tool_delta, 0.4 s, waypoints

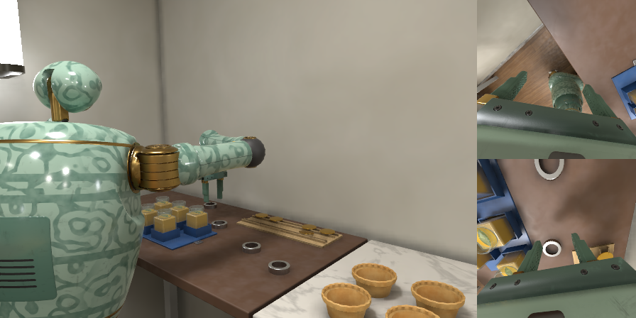R -102 340 1345, 0 100 0, 68 0 73, 58. L -645 281 1298, 1 100 0, 100 -1 -6, 110. Base. Camera 435, 0 14 99, 100 2 0

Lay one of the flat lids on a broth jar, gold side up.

R388612535500500500502 L500500500 B500500500
